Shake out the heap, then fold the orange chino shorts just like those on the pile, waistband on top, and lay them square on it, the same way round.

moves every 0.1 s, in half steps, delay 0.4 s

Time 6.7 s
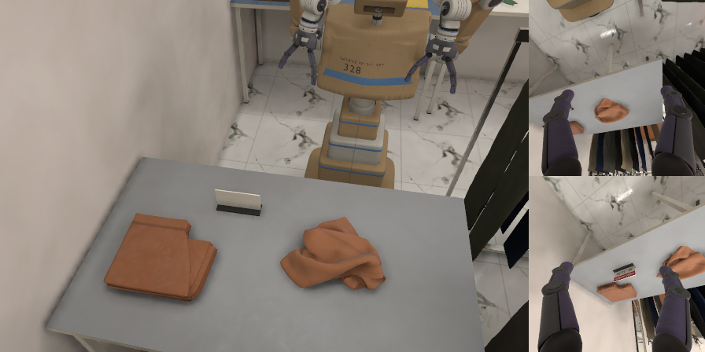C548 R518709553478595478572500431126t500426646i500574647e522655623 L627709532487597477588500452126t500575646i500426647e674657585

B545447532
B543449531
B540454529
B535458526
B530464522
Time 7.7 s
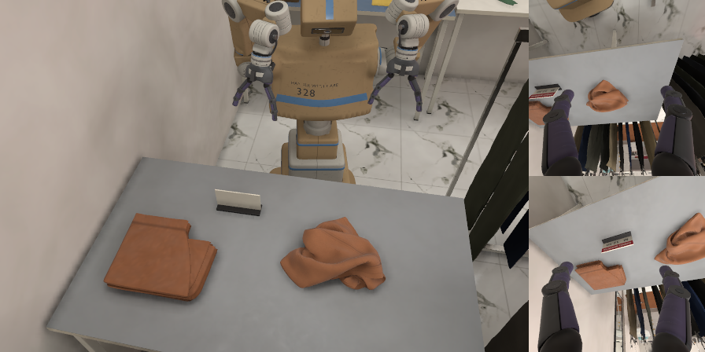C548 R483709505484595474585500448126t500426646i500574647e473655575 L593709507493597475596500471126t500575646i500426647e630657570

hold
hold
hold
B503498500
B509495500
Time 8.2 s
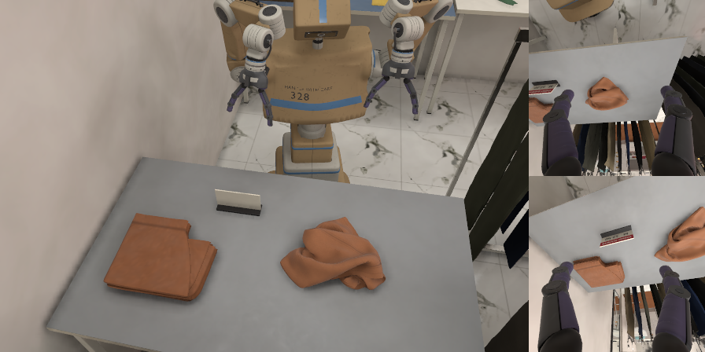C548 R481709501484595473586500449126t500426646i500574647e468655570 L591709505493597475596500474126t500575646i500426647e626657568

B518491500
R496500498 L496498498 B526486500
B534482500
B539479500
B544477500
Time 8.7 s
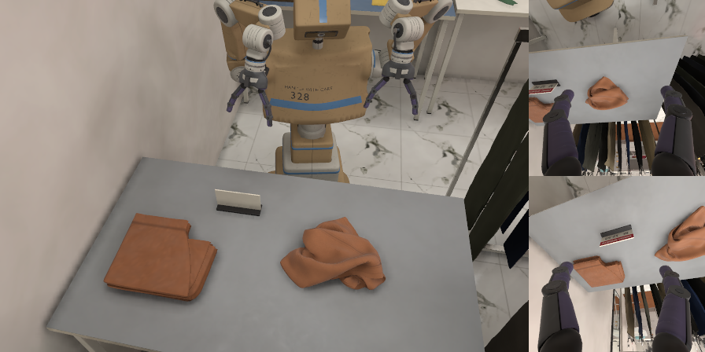C548 R480709500484595473586500449126t500426646i500574647e468655568 L590709504493597475596500473126t500575646i500426647e625657566

B547476500
B548475499
B546476499
B543477500
B538480500
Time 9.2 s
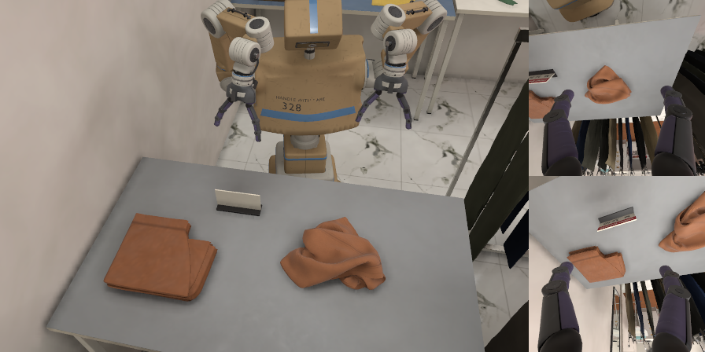C548 R470709482484595473586500449126t500426646i500574647e459655550 L580709486493597475596500473126t500575646i500426647e615657548

B533482500
B526486500
B516491500
B507497500
hold
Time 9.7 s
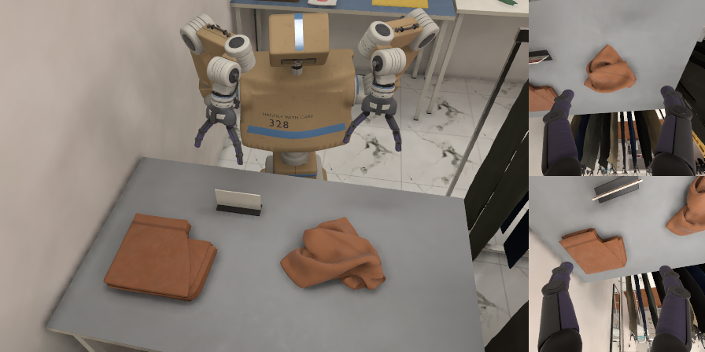C548 R458709459484595473586500449126t500426646i500574647e446655529 L568709463493597475596500473126t500575646i500426647e603657526

hold
hold
hold
hold
hold
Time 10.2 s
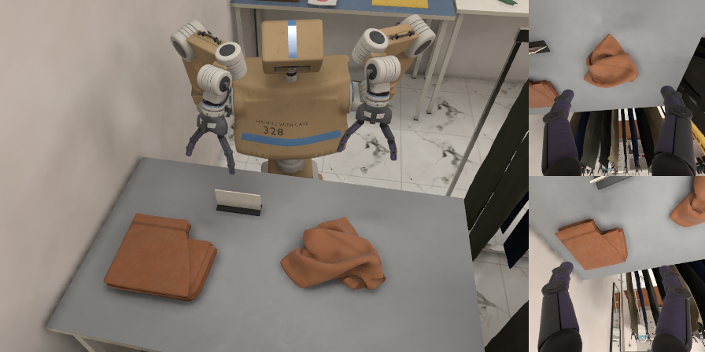C548 R454709452484595473586500449126t500426646i500574647e442655521 L564709456493597475596500473126t500575646i500426647e600657519

hold
L502506496499506497500t500489500i500511500
L506516488499512497500t500488500i500512500
L511526479498520495500t500489500i500511500
L515530472499526493500t500492499i500510499
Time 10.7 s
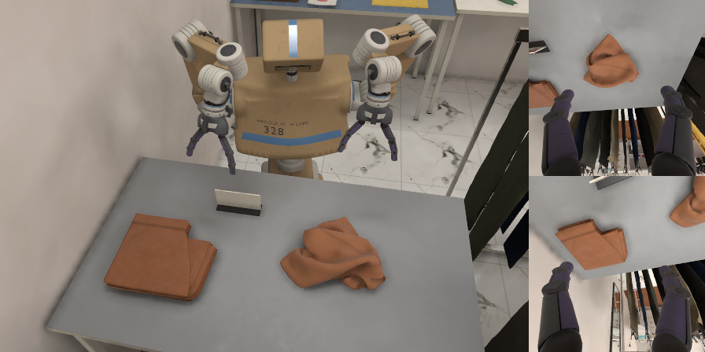C548 R454709452484595473586500449126t500426646i500574647e442655521 L564709456493597475596500473126t500575646i500426647e599657519

L514536469498530490500t500493500i500504500
L515540467498532490500i500504500
L516542465497534489500t500502501i500506501
L517540464496534491500t500493502i500521501e510522463
L517540464496534491500t500501500i500503500e510524463
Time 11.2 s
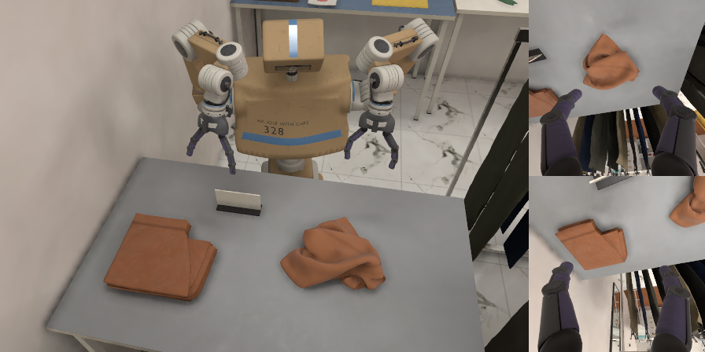C548 R454709452484595473586500449126t500426646i500574647e442655521 L566714452493597476592496461105t500561646i500439647e601658515

L517540464498534490500t500487500i500517499e509524462
L516540465498532490500t500502499i500490499e504524462
L516540465497532489500t500502499e505526464
L516542465497534489500e505528464
L516542465497534489500e503528463
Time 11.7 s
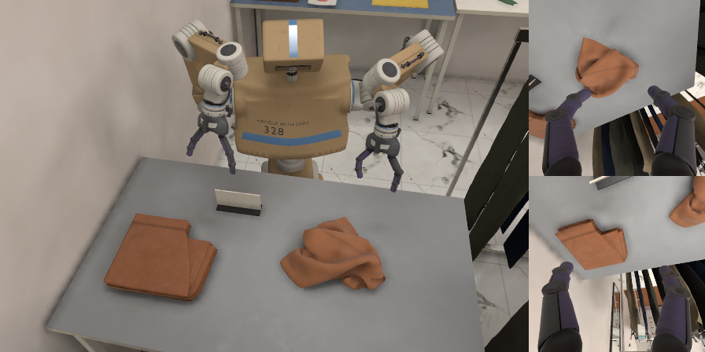C548 R454709452484595473586500449126t500426646i500574647e442655521 L570725442494597476576488436083t500554648i500455648e604663507

L517542464497534492500e501528464
L516540465497532492500e500528466
L516540465497532489500e498530465
L516540465497534489500e497530467
L516540465497534489500e496532469
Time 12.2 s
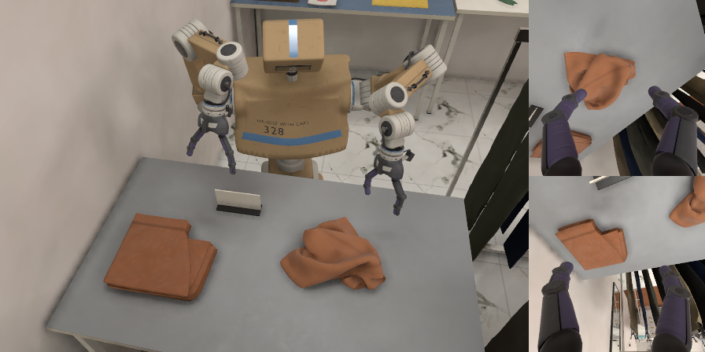C548 R454709452484595473586500449126t500426646i500574647e442655521 L575737432496597476552481417094t500556646i500446647e605669498

L516540465496532491500e496534469
L513538466496530491500e496536469
L513534471497528492500e495534470
L510528476497524492500e493530474
L509520482498518495500e495524479
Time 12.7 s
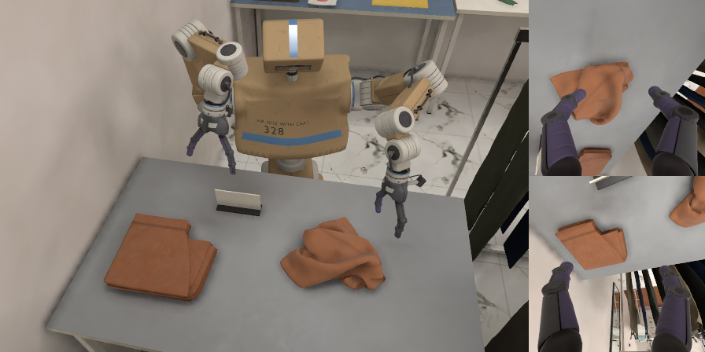C548 R454709452484595473586500449126t500426646i500574647e442655521 L579748423497597476523477406094t500556646i500445647e605677491

L505508491
L501500498498504499500
L498498504
hold
L498496504500498500500t500492500i500504500
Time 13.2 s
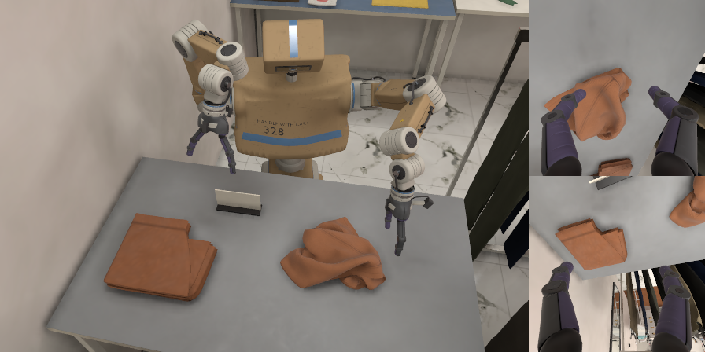C548 R454709452484595473586500449126t500426646i500574647e442655521 L583757415498597475500475403094t500556646i500445647e605684484

L496496503499492502500
L494498503499486502500i500504500
L490498506500480504500t500499500i500505500
L490498506499474506500
L488500505499468506500i500504500
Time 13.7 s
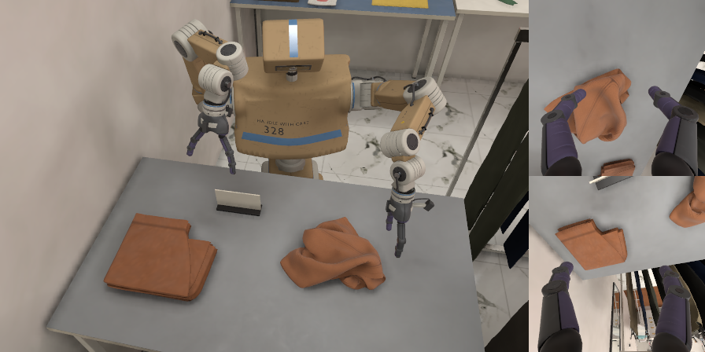C548 R454709452484595473586500449126t500426646i500574647e442655521 L583757414498597474498474403093t500555646i500445647e605684484

L488500505499466506500t500501500i500501500
L488500505498466508500t500494500i500511500
L488500505500466509500t500498500i500501500
L488502505500466509500t500492499i500513499
L489502503499464506500t500501500i500496500
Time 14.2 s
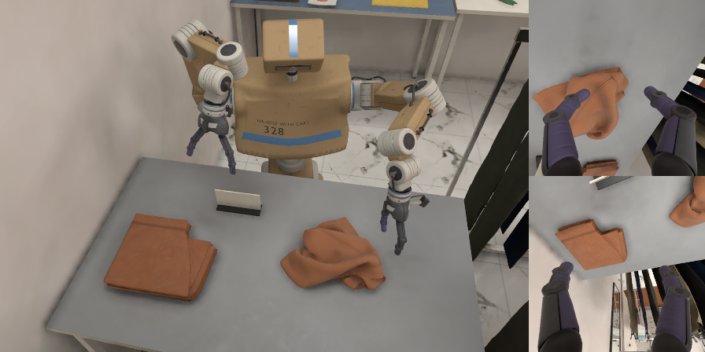C548 R454709452484595473586500449126t500426646i500574647e442655521 L581757415499596473518474405081t500549646i500452647e604685484

L492504503499464506500t500502500
L492504503498464508500
L492504503498466508500
L492506503498466508500e486504493
L493506501500466509500
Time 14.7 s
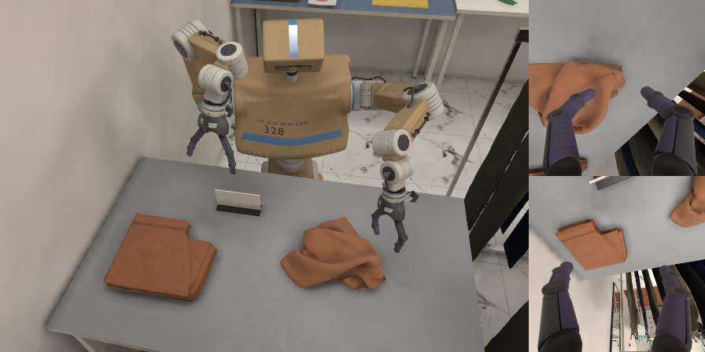C548 R454709452484595473586500449126t500426646i500574647e442655521 L578758415501596472548475416067t500544646i500460646e604687482

L495506502498466508500e485502494
L495508502499466506500
L495508502499466506500
L496510500500466509500
L496510498498466508500e488508492
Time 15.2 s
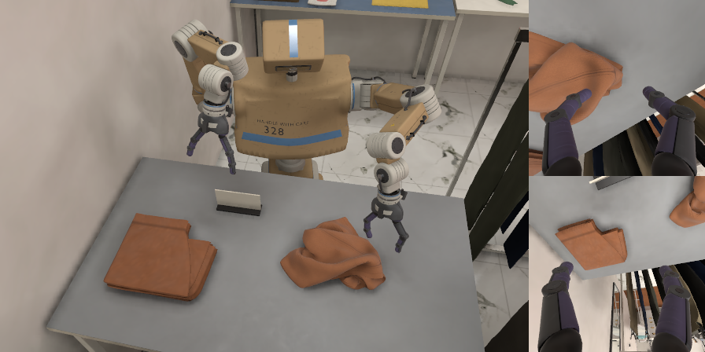C548 R454709452484595473586500449126t500426646i500574647e442655521 L576760415503596472573479435077t500547646i500454647e602688481

L496512498498464508500e483502493
L496512500499464506500
L496514500499466506500
L496514498498466508500
L497516496498466508500
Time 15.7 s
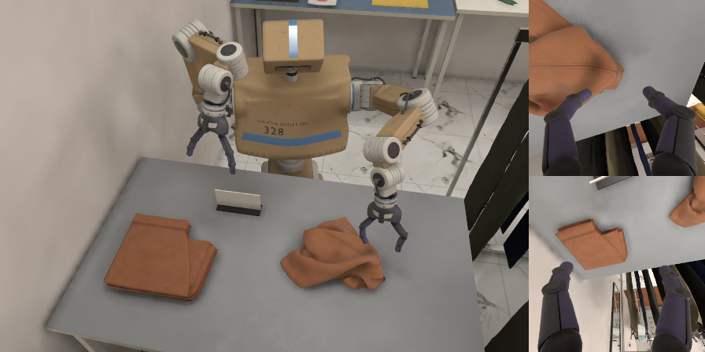C548 R454709452484595473586500449126t500426646i500574647e442655521 L575763414505596473590484460077t500547646i500454647e600690479

L499516497498466508500
L497516496498466508500
L497518496498466508500
L497520496499466506500e480516490
L497522496499466506500e480512492
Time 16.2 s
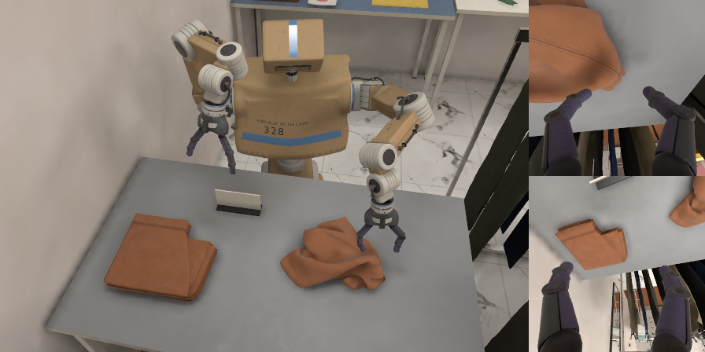C548 R454709452484595473586500449126t500426646i500574647e442655521 L574767413507596473599490491077t500547646i500454647e597692478

L497522496498468508500
L497528496499472506500
L501546489500482504500
L503562486
L505564487
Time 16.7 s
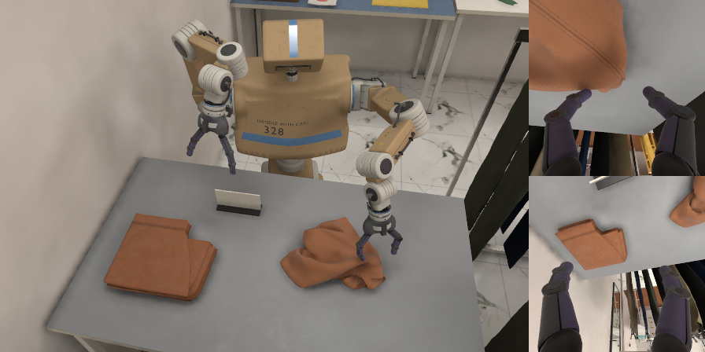C548 R454709452484595473586500449126t500426646i500574647e442655521 L574773412509596475598496521077t500547646i500454647e595696475

L503548490
L503524495
L500508500
Li500499500
hold
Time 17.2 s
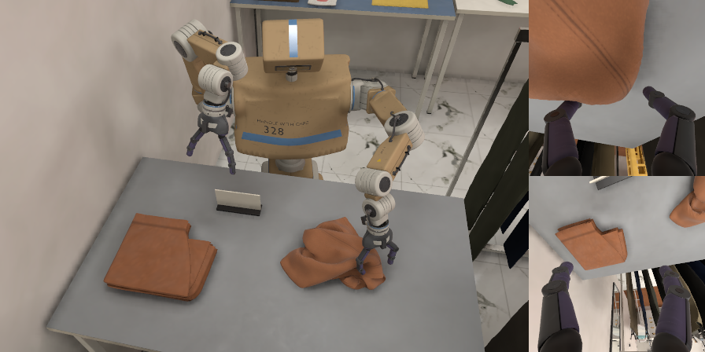C548 R454709452484595473586500449126t500426646i500574647e442655521 L574786408509597476594500534077t500547646i500454647e592705472

hold
Lt500495500i500505500
hold
Li500505500
Lt500496500i500505500
Lt500496500i500505500
Lt500496500i500505500
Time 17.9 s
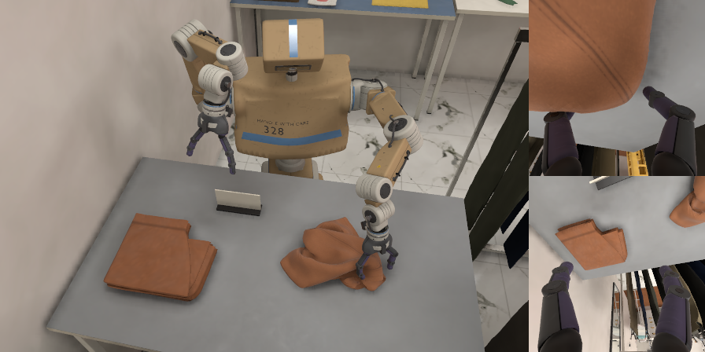C548 R454709452484595473586500449126t500426646i500574647e442655521 L574789407509597476594500534076t500547646i500454647e592707471

Lt500495500i500505500
Lt500495500i500505500
Lt500495500i500505500
Lt500495500i500500501
Lt500495500i500499500
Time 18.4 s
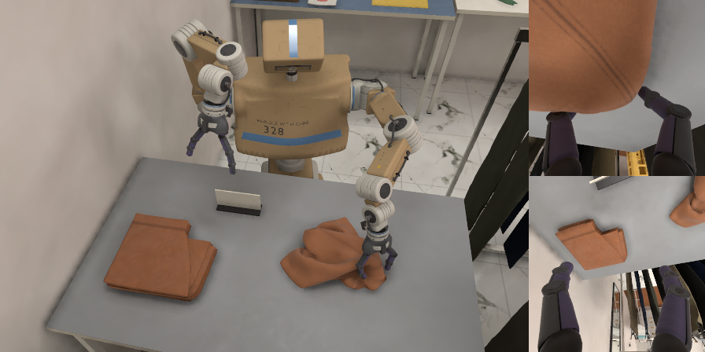C548 R454709452484595473586500449126t500426646i500574647e442655521 L574789407509597476594500534063t500539646i500459647e592707471

Lt500495500
Lt500495500
Lt500495500
Lt500495500
Lt500495500
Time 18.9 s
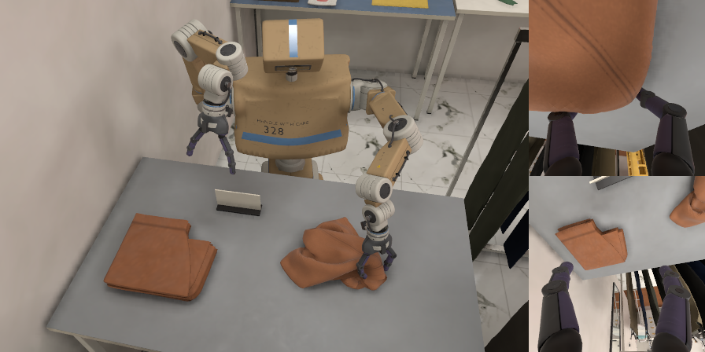C548 R454709452484595473586500449126t500426646i500574647e442655521 L574789407509597476594500534055t500532646i500460647e592707471

Lt500494500
Lt500494500
Lt500494500
Lt500494500
Lt500494500
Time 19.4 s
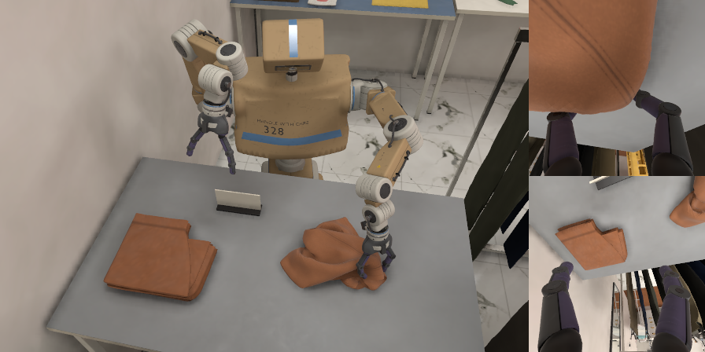C548 R454709452484595473586500449126t500426646i500574647e442655521 L574789407509597476594500534048t500524646i500460647e592707471

Lt500494500
Lt500494500
Lt500494499
Lt500494499
Lt500494499
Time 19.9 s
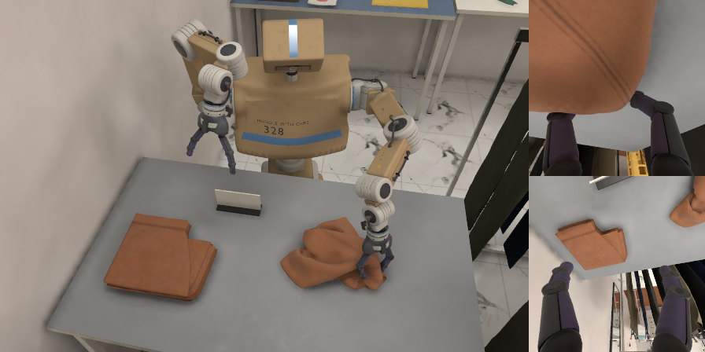C548 R454709452484595473586500449126t500426646i500574647e442655521 L574789407509597476594500534039t500516646i500460646e592707471

Lt500495500
Lt500496500
Lt500496500
Lt500495500
Lt500496498i500508500
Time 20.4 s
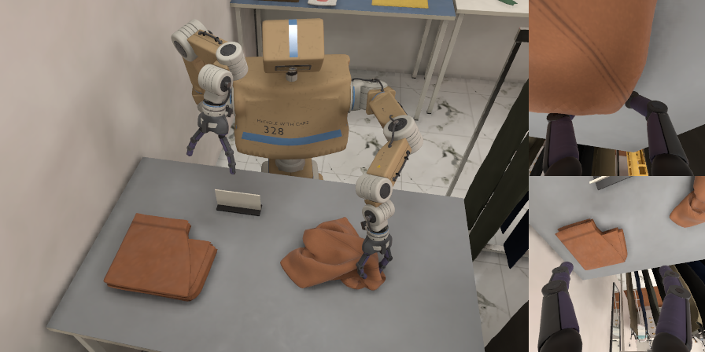C548 R454709452484595473586500449126t500426646i500574647e442655521 L574789407509597476594500534031t500508646i500460646e592707471

Lt500486492i500525495
Lt500478485i500540487
Lt500476484i500541484
Lt500482489i500532487
hold
hold
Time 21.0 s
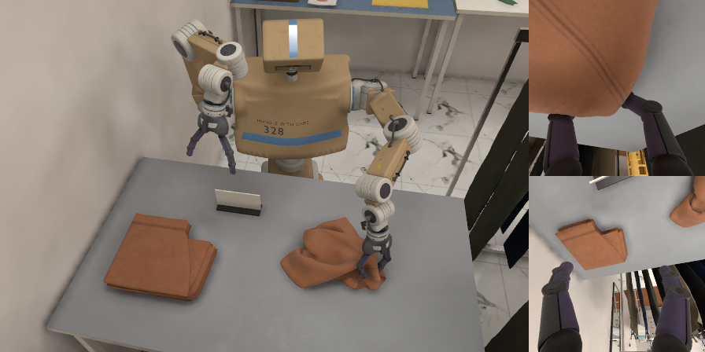C548 R454709452484595473586500449126t500426646i500574647e442655521 L574789407509597476594500534018t500500644i500465646e592707471

Li500533485
Li500534485
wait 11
L499484506
L498466508498500499500
L494446511496500498500
L493434514496500498500i500534484
L491424518496500498500
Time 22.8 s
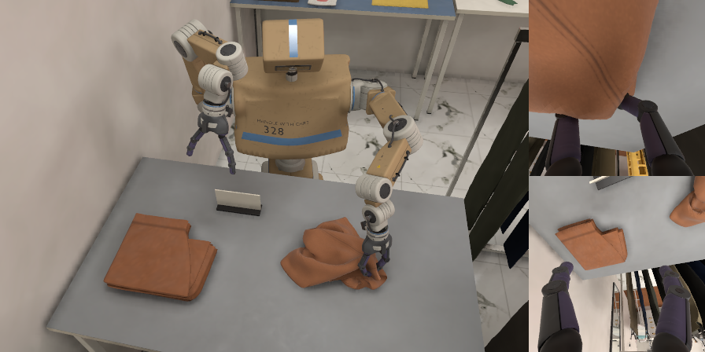C548 R454709452484595473586500449126t500426646i500574647e442655521 L574789407509597476594500534001t500493642i500476645e592707471

L492418520496500498500e497452519
L491416522494500499500e496442525
L491418522492502498500e496440529
L490418524492504498500e497442532
L489418526490506497500e501448532
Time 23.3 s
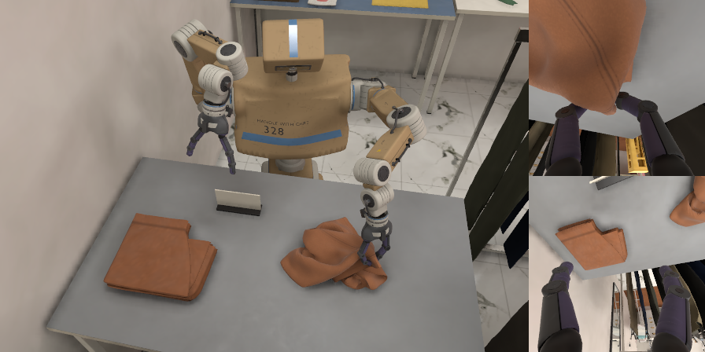C548 R454709452484595473586500449126t500426646i500574647e442655521 L573774410510596473594500534001t500493642i500476645e593699474

L488418528488506496500e502450535
L487418529488508496500e499448540
L489420530490508497500e499450540
L489420530488508496500e499454540
L488420532488506496500e497454546
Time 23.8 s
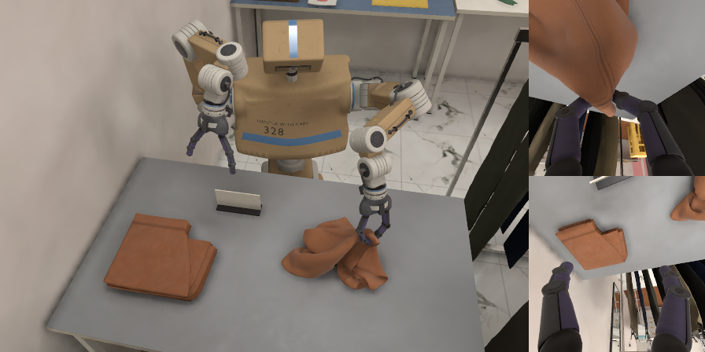C548 R454709452484595473586500449126t500426646i500574647e442655521 L570754415511593465595501531001t500493642i500476645e594684482

L485420533488506496500e492456550
L484422535488508498500e496460547
L486424536488508498500e498468544
L489426535490506497500e497472541
L488432532492506498500
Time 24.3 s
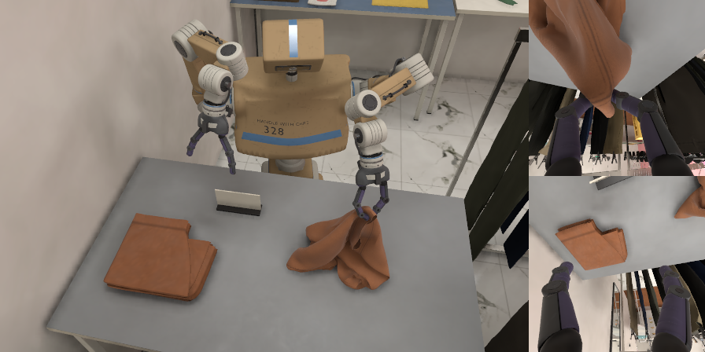C548 R454709452484595473586500449126t500426646i500574647e442655521 L567734422511588454597500524001t500493642i500476645e595671493

L488444528492506498500
L491460522494504499500
L495478513
hold
hold
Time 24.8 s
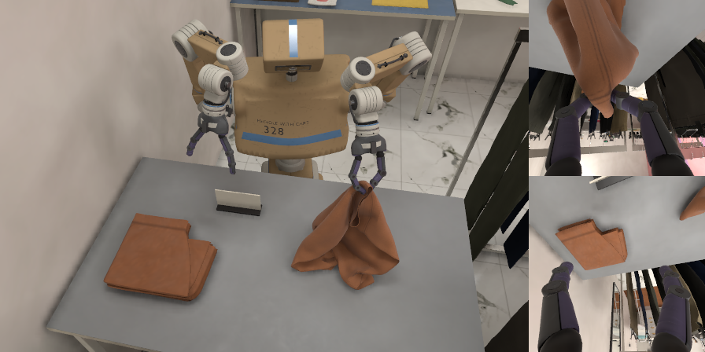C548 R454709452484595473586500449126t500426646i500574647e442655521 L563716430510583445598500518001t500493642i500476645e595662505

hold
hold
hold
hold
hold
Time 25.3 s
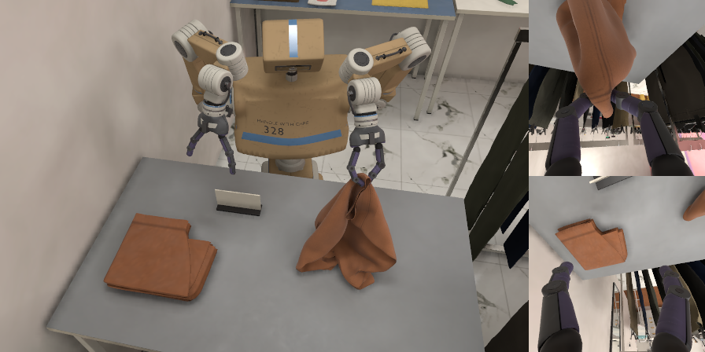C548 R454709452484595473586500449126t500426646i500574647e442655521 L562712432510582444599500517001t500493642i500476645e595660508

hold
hold
hold
hold
hold
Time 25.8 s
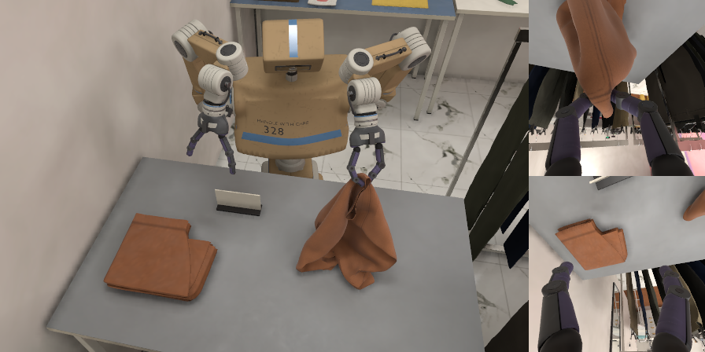C548 R454709452484595473586500449126t500426646i500574647e442655521 L562712432510582444599500517001t500493642i500476645e594660508

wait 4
R499496502 L501494503
R499490502e499496488 L501488503e497496492
R500480504e497488485 L500478504e501492485
R500470504e495478484 L500468504e502482483
R500462504e499468488 L500458504e502474483
R501452503e506460492 L501450503e498466486
R501444503e513458496 L499444502e494462490
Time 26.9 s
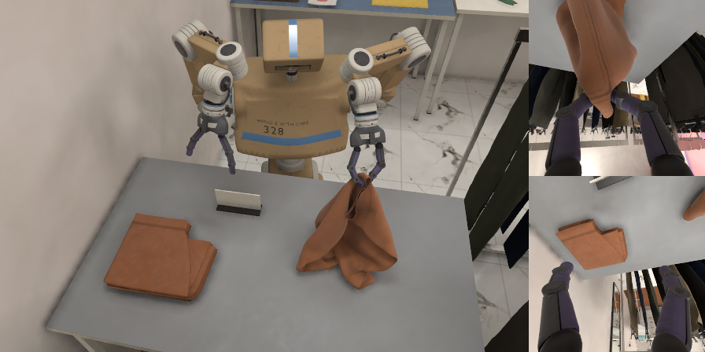C548 R454708452484595473586500449126t500426646i500574647e442655520 L563711432510582444599500517001t500493642i500476645e595660508

R499442502e517456498 L499442502e491458495
R499450502e510458498 L500448504e495458497
R499454502e505458496 L500452504498500499500e496458498
R501456503e503458495 L499454502e496458498
R501454503e503458495 L499452502e495458497
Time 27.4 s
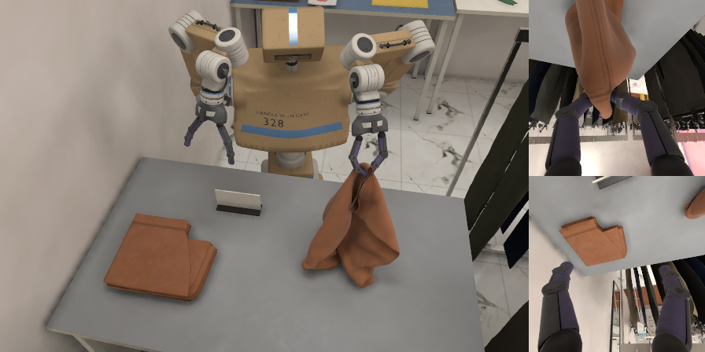C548 R454698452484595473586500449126t500426646i500574647e443646519 L563701432509582444599500517001t500493642i500476645e595653505

R499452502e505458496 L500452504e496458498
R498454504e502458496 L500454504e496458498
R500454504e504458497 L501454503e496458498
R501456503e502458496 L499454502e496458498
R501454503e505458496 L498452504e495458497
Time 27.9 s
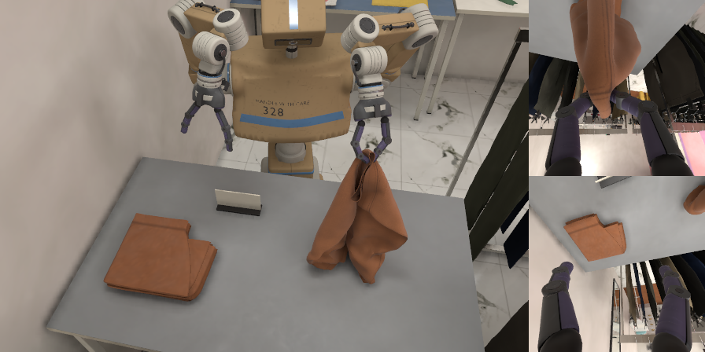C548 R454686452484595473586500449126t500426646i500574647e444635519 L563689432510582443599500517001t500493642i500476645e594641506

R499456502e503458495 L498454504e497458496
R498456504e503458495 L500454504e496458498
R499454502e505458496 L501450503e496458498
R501454503e505460496 L501450503e495458497
R501454503e505460496 L500454504e495460497
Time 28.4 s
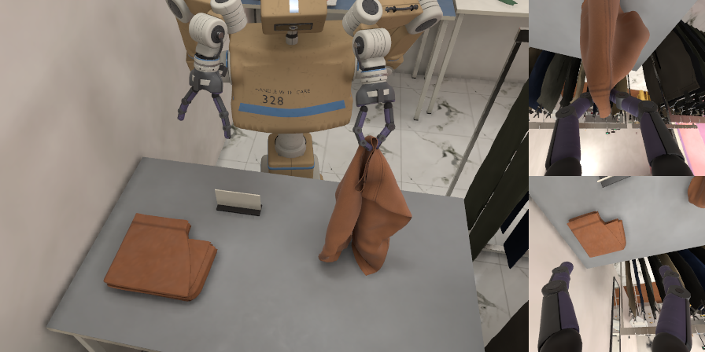C548 R454674452484595473586500449126t500426646i500574647e444623520 L563677432510582443599500517001t500493642i500476645e594630506

R500456504e503460495 L500456504e497460496
R500458504e500460496 L498456504e497460496
R499458502e500460496 L499458502e497460496
R499456502e503458495 L501456503e497458496
R501456503e503458495 L500454504e497458496
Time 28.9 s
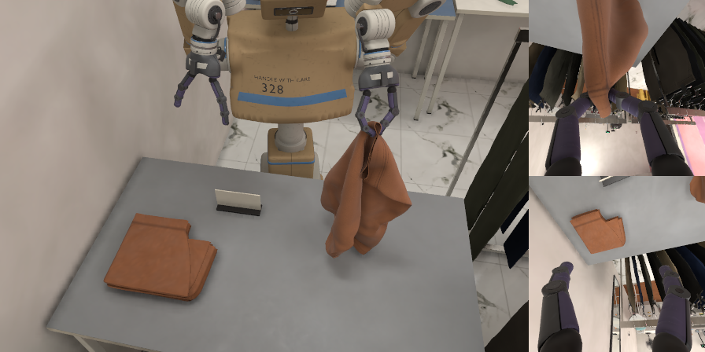C548 R454663452484595473586500449126t500426646i500574647e445612520 L563666432510582443598500517001t500493642i500476645e594619506

R500456504e500458496 L500454504e497458496
R500462504e495460493 L500462504502500501500e498460495
R498470504e492464494 L501470503e501466494
R499482502e497478494 L499480502e501480494
Re501494494
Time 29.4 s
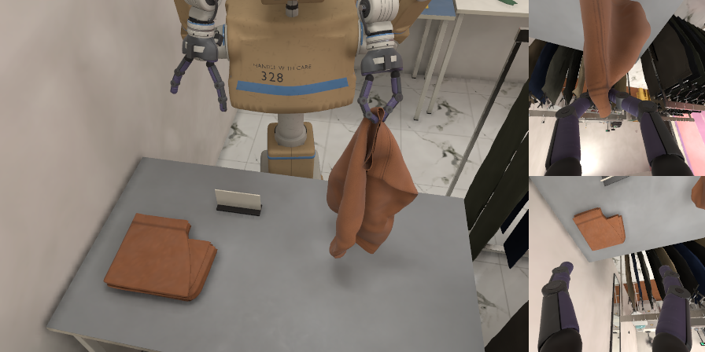C548 R454653452484595473586500449126t500426646i500574647e445601520 L563655431510582443599500517001t500493642i500476645e594608506

L500494504
R500496504
hold
L500494504
hold
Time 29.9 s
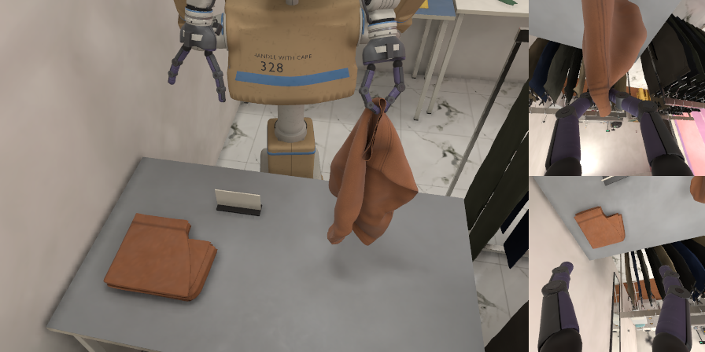C548 R454647451484595473586500449126t500426646i500574647e443594519 L562650431510582444599500517001t500493642i500476645e594601505

hold
hold
hold
hold
hold
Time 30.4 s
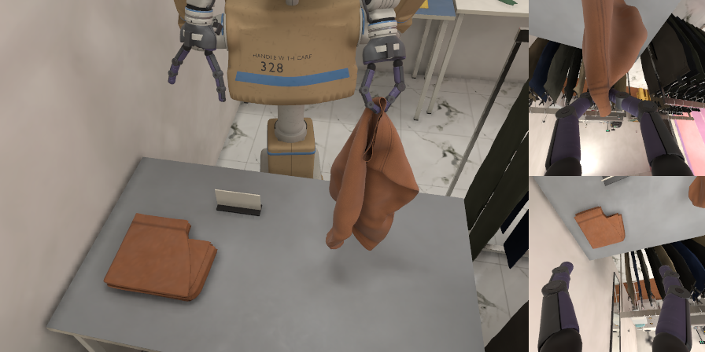C548 R454647452484595473586500449126t500426646i500574647e443594519 L563650432510582444599500517001t500493642i500476645e594601505

hold
hold
hold
hold
hold
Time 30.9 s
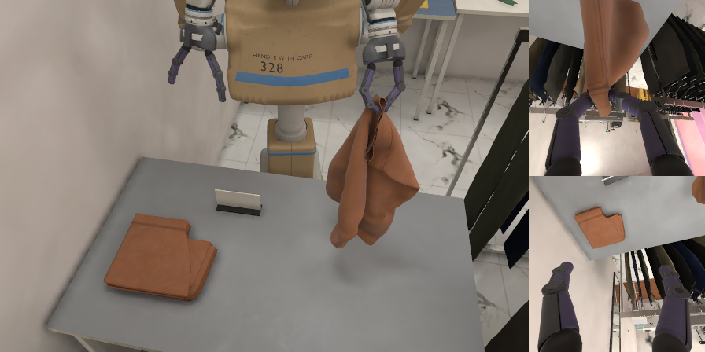C548 R454647452484595473586500449126t500426646i500574647e443594519 L563650431510582444599500517001t500493642i500476645e594601505

hold
hold
hold
hold
hold
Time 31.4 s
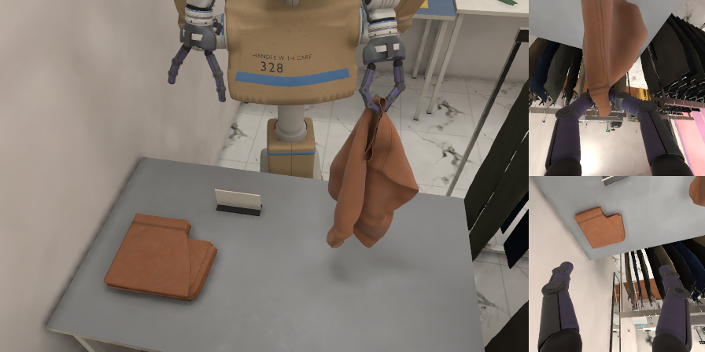C548 R454647452484595473586500449126t500426646i500574647e443594519 L562650431510582444599500517001t500493642i500476645e594601506

hold
hold
hold
hold
hold
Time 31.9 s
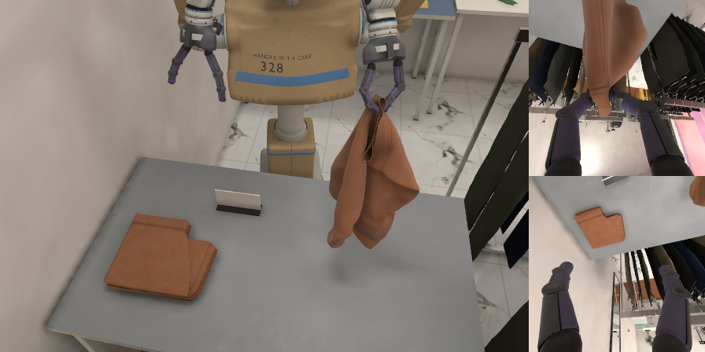C548 R454647452484595473586500449126t500426646i500574647e443594519 L563650431510582444599500517001t500493642i500476645e594601506

hold
hold
hold
hold
hold
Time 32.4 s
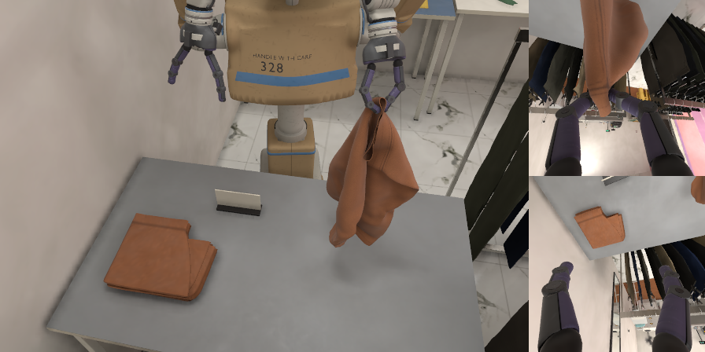C548 R454647452484595473586500449126t500426646i500574647e443594519 L563650431510582444599500517001t500493642i500476645e594601506

hold
hold
hold
hold
hold
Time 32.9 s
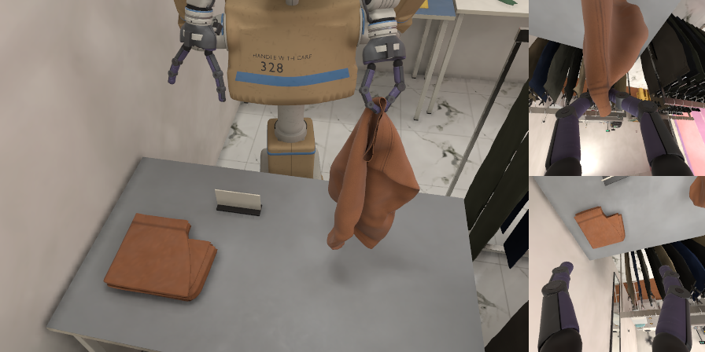C548 R454647452484595473586500449126t500426646i500574647e443594519 L563650431510582444599500517001t500493642i500476645e594601506

hold
hold
R506504505498494499500t500509500i500491500
R513510505496488500500t500512500i500488500
R521514507494480499500t500511500i500489500e469500507
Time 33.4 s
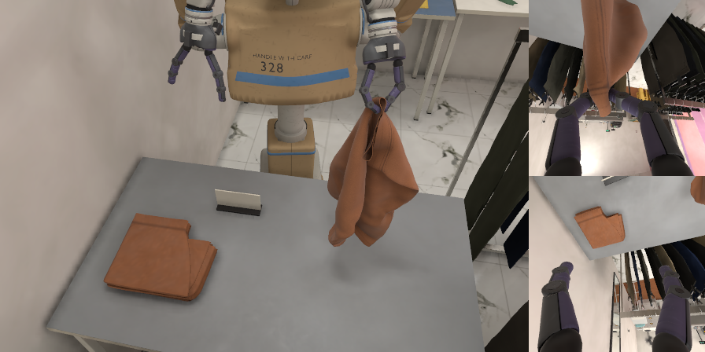C548 R454647452484595473586500449126t500426646i500574647e443594519 L563649431510582444599500517001t500493642i500476645e594601506

R529518508492474498500t500508499i500490499
R536522509492470498500t500507500i500489500
R537524508490468497500t500506500i500489500
R537526506490466497500t500506500i500495500
R539526507490466497500t500507500i500496500
